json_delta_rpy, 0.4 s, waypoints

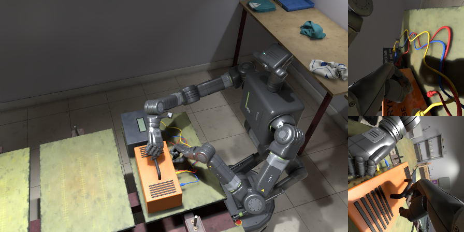R 614 79 171, 51 17 -85, -30 95 1, 17, tips 15 24 124, 15 69 125, 6 43 74, -10 40 66, -21 39 59. L 500 60 58, 68 3 -73, -5 100 0, 0, tips 16 -43 120, 20 -48 125, 6 -43 70, -10 -40 62, -21 -40 56. Base. Camera 712 876 1286, -17 -66 -73, -97 25 1

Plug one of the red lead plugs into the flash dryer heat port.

{"right": {"position": {"x": -3.5, "y": 0.8, "z": -2.3}, "rotation": {"roll": -0.4, "pitch": 0.1, "yaw": 0.6}, "grip": 0.18, "thumb": {"thumb_x": 0.2, "thumb_y": 0.1, "thumb_z": 0.0}, "index": {"index_x": 1.9, "index_y": 2.0, "index_z": 1.0}, "middle": {"middle_x": 0.6, "middle_y": 0.0, "middle_z": -0.4}, "ring": {"ring_x": 0.0, "ring_y": 0.0, "ring_z": -0.5}, "little": {"little_x": 0.3, "little_y": 0.1, "little_z": -0.1}}, "left": {"position": {"x": -0.4, "y": 0.0, "z": 0.3}, "thumb": {"thumb_x": 1.0, "thumb_y": 7.0, "thumb_z": 3.0}, "index": {"index_x": -6.6, "index_y": -7.5, "index_z": 1.7}, "middle": {"middle_x": 0.3, "middle_y": 0.1, "middle_z": 5.2}, "ring": {"ring_x": 0.0, "ring_y": 0.1, "ring_z": 4.1}, "little": {"little_x": 0.0, "little_y": 0.6, "little_z": 3.9}}, "base": {"forward": -0.1, "left": 0.0, "turn_left": 0.0}}
